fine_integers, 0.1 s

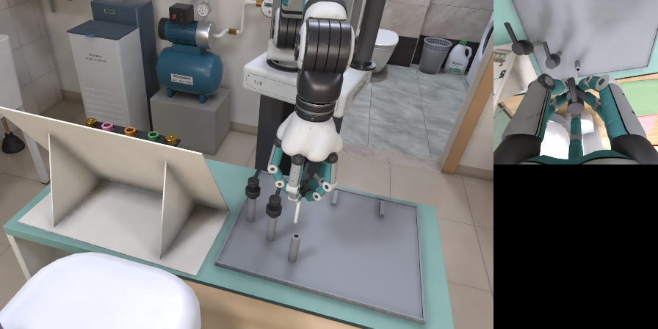R 618 281 195, 1 0 -100, 77 64 1, 24, tips 0 -20 145, 20 -6 146, 12 16 145, -12 17 145, -19 -6 145. Base. Camera 1134 447 634, -71 -38 -60, -50 86 5
61771,28115,19461,13281,28432,86,2420,0,-1977,14545,1982,-619,14560,1179,1649,14527,-1168,1657,14519,-1930,-623,14545,0,0,0

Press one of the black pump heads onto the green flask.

61027,24173,22849,13287,28438,75,945,0,-518,13744,-115,-11,13357,-22,-16,13365,28,-3,13364,124,35,13292,-1,-3,1
